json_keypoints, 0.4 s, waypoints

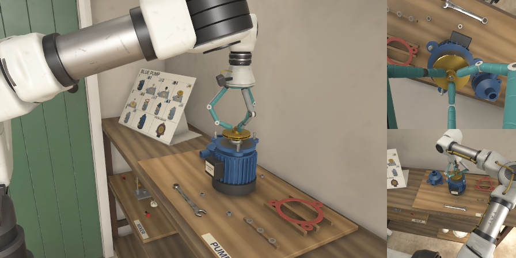R 629 -50 168, 0 0 -100, 12 99 0, 22, tips 0 -18 168, 15 9 167, -15 9 167. Camera 176 -742 460, 40 86 -31, 91 -42 1
{"arm": {"points": [629.4, -49.9, 287.8, 626.7, -71.1, 167.8, 631.6, -29.0, 167.8], "thumb": [0.0, -17.7, 167.5], "index": [15.0, 8.9, 167.1], "middle": [-15.0, 9.2, 167.5]}}

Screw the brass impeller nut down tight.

{"arm": {"points": [629.6, -50.0, 287.6, 645.6, -63.6, 167.6, 612.7, -36.6, 167.7], "thumb": [0.0, -17.9, 167.6], "index": [15.1, 8.9, 167.0], "middle": [-15.1, 9.2, 167.4]}}
